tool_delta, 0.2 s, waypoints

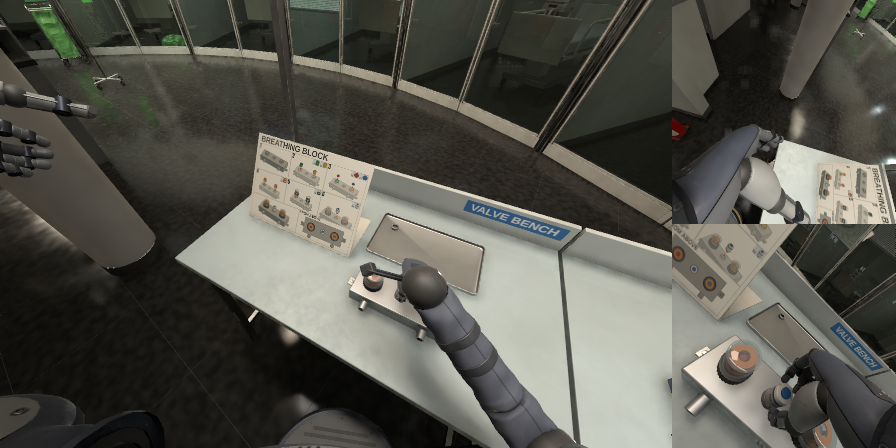R 174 576 311, 1 100 -1, 34 0 94, 25, tips 15 19 125, 15 75 125, 6 43 73, -10 39 65, -22 39 59. L -364 150 311, 35 65 67, 90 -43 -6, 96, tips 15 12 123, 21 -106 124, 4 -106 125, -13 -107 122, -28 -104 102. Base. Camera 659, 0 73 68, 100 0 0

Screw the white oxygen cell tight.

R500500499500501449501t499499500i500500500m500500500r500501501l500500500 L500500500 B500500500
